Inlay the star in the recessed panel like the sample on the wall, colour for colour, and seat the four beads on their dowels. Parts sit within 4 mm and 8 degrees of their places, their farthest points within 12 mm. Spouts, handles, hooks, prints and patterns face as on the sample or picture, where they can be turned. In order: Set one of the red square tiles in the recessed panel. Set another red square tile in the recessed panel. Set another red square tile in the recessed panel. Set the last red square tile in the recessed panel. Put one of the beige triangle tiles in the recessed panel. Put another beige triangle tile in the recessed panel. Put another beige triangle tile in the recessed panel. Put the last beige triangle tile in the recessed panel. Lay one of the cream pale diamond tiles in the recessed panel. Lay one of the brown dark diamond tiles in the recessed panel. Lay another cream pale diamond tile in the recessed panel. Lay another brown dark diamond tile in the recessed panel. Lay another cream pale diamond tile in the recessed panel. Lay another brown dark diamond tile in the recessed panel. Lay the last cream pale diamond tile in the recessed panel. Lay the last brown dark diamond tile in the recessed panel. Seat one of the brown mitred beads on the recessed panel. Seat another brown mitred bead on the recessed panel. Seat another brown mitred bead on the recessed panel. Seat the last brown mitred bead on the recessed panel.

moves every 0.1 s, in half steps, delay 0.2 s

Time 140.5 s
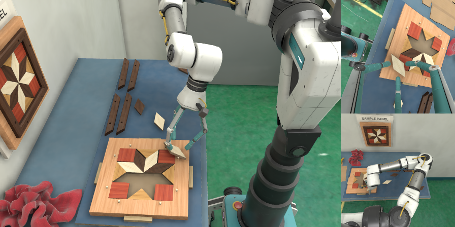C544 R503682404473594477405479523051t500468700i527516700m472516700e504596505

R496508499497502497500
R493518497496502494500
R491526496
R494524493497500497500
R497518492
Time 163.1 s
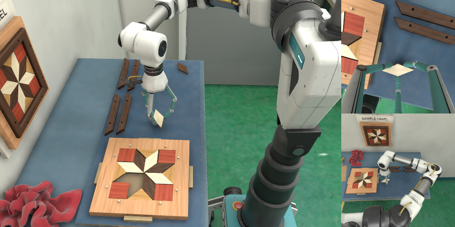C544 R484685434501600499533501594039t500474699i522512699m476514699e513608516

R469492351493542497500
R469496351493542497500
R469498351492542499500
R469500351492542499500
R469502353492542499500
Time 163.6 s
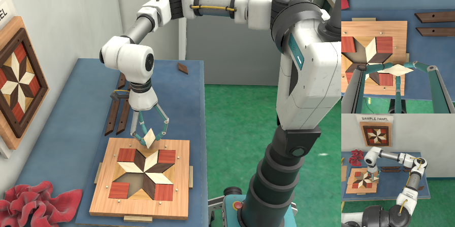C544 R478683405503600494559503581039t500474699i522513699m476514699e498610493

R471506358492542499500
R477512382492538499500
R484516413493532502500
R492514450
R497506475
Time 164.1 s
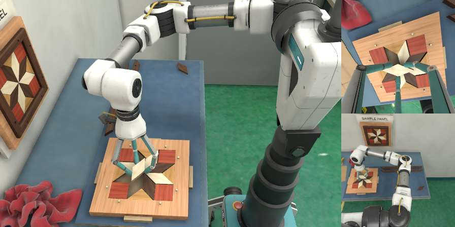C544 R472684380503599489578505563039t500474699i522513699m476514699e492613474

hold
hold
hold
hold
R500504500500502500500
R500510500
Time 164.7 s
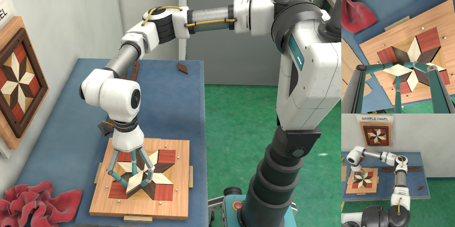C544 R471686373501599486583507556039t500474699i522513699m476514699e491614469

R500516500
R501516498t500504499i494498498m507495498
R501512498t500501500i498499500m502498500
Rt500499500i501500500m500501500
R503502499t500499500i501501500m499501500
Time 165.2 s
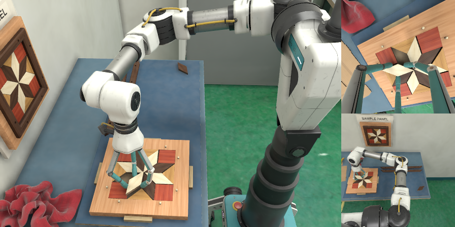C544 R470688373501599486583507555040t500474699i522513699m475514700e491616469

Rt500498500i502501500m499501500
Rt500498500i502501500m498501500
Rt500497500i502501500
Ri503502500
R501498496t500498500
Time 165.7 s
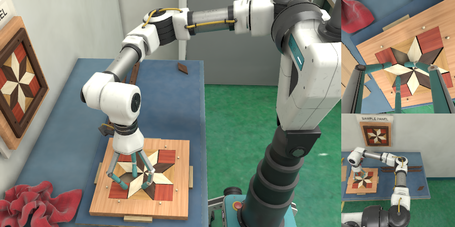C544 R470689373501599486583507555047t500471699i525514699m473516700e491616470

R502498490
R501498481
hold
R501498487
hold
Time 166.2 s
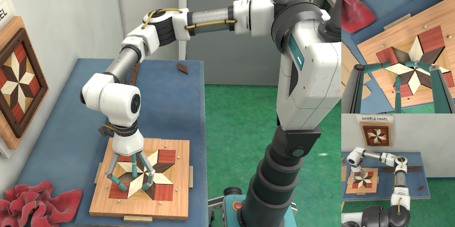C544 R470689371501599486583507555050t500469699i527516699m473516700e491616468

hold
R502496501
R503492503
R503476503
R503460503t500498500i502501500m499501499
R505460515
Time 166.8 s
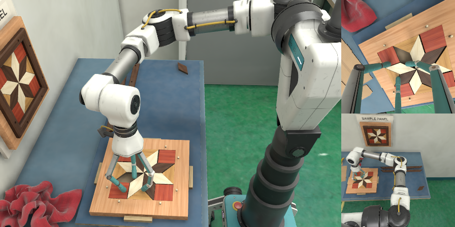C544 R470688372501599486583507555050t500469699i527516699m473516700e491615468

R510472534m499501500
R520486570503502499500
R530494600
R536496623504504500500
R539498633
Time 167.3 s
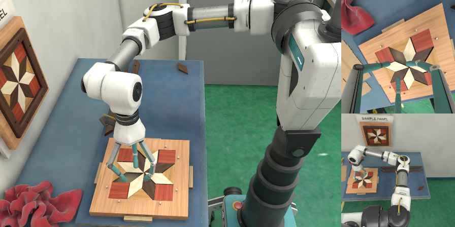C544 R472683378501599487584507555054t500467699i529517699m471517699e491613473

R540498635504504500500
R540498635
R540498635504504500500
R540498635504502500500e574484614
R538498635507502498500
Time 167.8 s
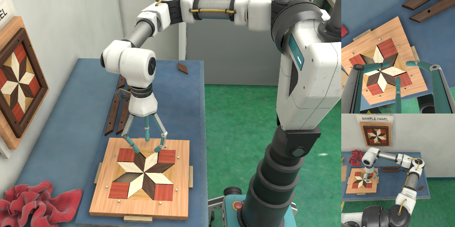C544 R480683408500599489585506552054t500467699i529517699m471517699e503612502

R538498635505502498500
R538498635504504500500
R540498635504504500500
R540496635504504500500
R540496635504502500500
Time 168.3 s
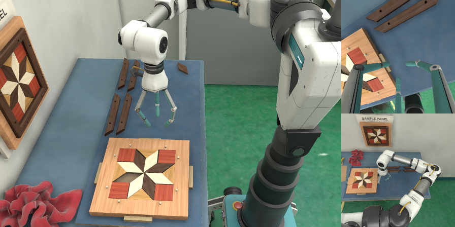C544 R486683433500600491586505551054t500467699i529517699m471517699e517609520

R538498635504502500500
R538498635504502500500
R538498635505504498500
R538496635507504498500
R540498635
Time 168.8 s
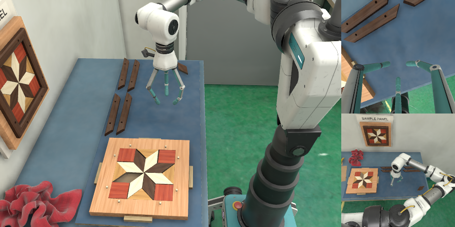C544 R494683464500600494587503549054t500467699i529517699m471517699e546605541

R540498635506502500500
R540498635504504500500
R538496635504504500500
R538498635504504500500
R538500635
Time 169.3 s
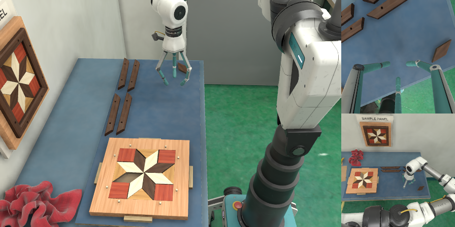C544 R501683489500600497588502547054t500467699i529517699m471517699e567601547

R538506635504502500500
R538514630504504500500e591482498
R532528607e567488498
R525536580504502500500e546496498
R514528546
